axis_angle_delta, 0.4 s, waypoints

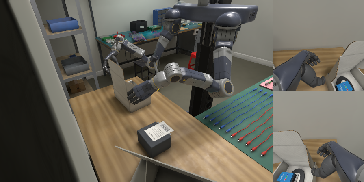R 591 -226 183, 10 70 -71, 98 -19 -4, 52, tips 15 13 125, 21 81 126, 4 80 125, -12 81 122, -27 82 109. L 622 117 181, -3 -70 -71, -100 0 5, 52, tips 15 -13 124, 21 -80 125, 4 -80 125, -13 -81 122, -28 -83 109. Base. Camera 956 724 637, -41 -74 -54, -84 53 -7

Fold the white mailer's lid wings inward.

right position: 1.7 1.8 -0.7; rotation: 0.05 -0.03 1.00 16.7; gripper: 5.3; thumb: 0.0 0.1 0.0; index: 0.0 0.0 0.0; ring: 0.0 0.0 0.0; little: 0.0 0.0 0.0
left position: 1.3 -2.1 -0.6; rotation: -0.06 -0.01 -1.00 16.8; gripper: 5.2; thumb: 0.1 0.0 0.1; index: 0.0 0.0 0.0; middle: 0.0 0.0 0.0; ring: 0.0 0.1 -0.1; little: 0.0 0.1 0.0
base: 0.0 0.0 0.0
